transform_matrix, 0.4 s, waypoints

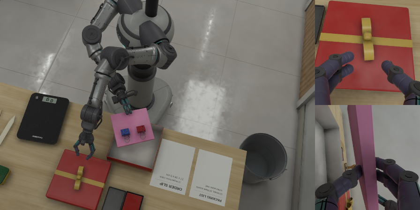R 246 305 111, 16 98 13, -2 -13 99, 7, tips 0 -9 96, 8 9 97, -8 9 97. L 481 382 118, 48 49 -73, 71 -71 0, 28, tips 0 20 96, 8 -19 97, -8 -19 97. Camera 545 832 1394, -29 -35 -89, -86 50 9
right matrix: -0.987 -0.020 0.158 0.246 0.159 -0.126 0.979 0.305 0.000 0.992 0.128 0.111; gripper: 0.007; thumb: 0.000 -0.009 0.096; index: 0.008 0.009 0.097; middle: -0.008 0.009 0.097
left matrix: 0.516 0.706 0.485 0.481 0.512 -0.708 0.487 0.382 0.687 -0.003 -0.727 0.118; gripper: 0.028; thumb: 0.000 0.020 0.096; index: 0.008 -0.019 0.097; middle: -0.008 -0.019 0.097

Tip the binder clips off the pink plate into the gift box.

right matrix: -0.987 -0.011 0.158 0.246 0.159 -0.075 0.984 0.306 0.001 0.997 0.076 0.108; gripper: 0.000; thumb: 0.000 0.008 0.087; index: 0.008 -0.006 0.089; middle: -0.008 -0.006 0.089
left matrix: 0.517 0.706 0.484 0.481 0.511 -0.708 0.487 0.382 0.687 -0.004 -0.727 0.118
